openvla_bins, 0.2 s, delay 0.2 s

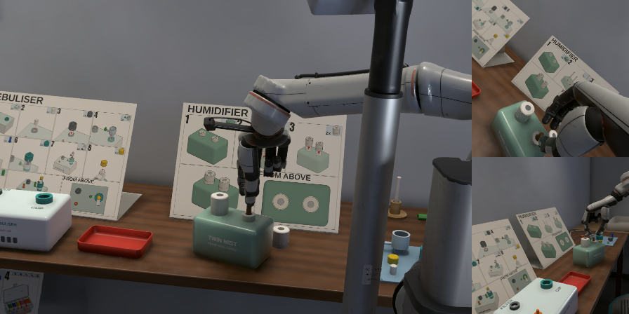R 30 76 1480, -4 91 41, -2 -41 91, 22, tips 21 45 176, 34 88 178, 9 88 178, -14 57 94, -30 56 85. Camera 688, 5 -95 -31

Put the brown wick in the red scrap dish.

128 135 130 128 128 128 42 128 128 128 128 128 128 128 128 128 128 128 128 128 128 128
